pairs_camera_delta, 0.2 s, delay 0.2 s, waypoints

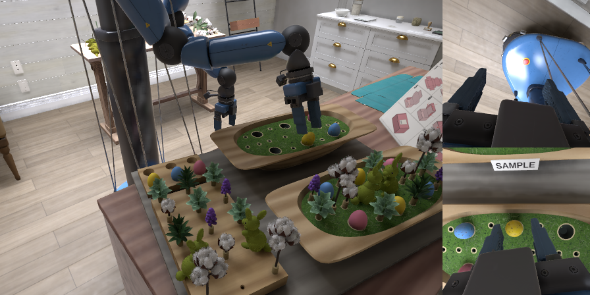R 236 -57 802, 24 94 24, -80 33 -50, 47. L 17 -87 1290, -2 82 57, -59 45 -68, 94. Base. Camera 1339, 2 -82 -57

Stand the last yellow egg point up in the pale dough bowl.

R: position x=-81 y=+0 z=-32 rotation rx=-0.5 ry=+0.0 rz=+0.4 | L: position x=+0 y=+0 z=+0 rotation rx=-0.3 ry=+0.3 rz=-0.4 | base forward=+0 left=+0 turn_left=+0.0
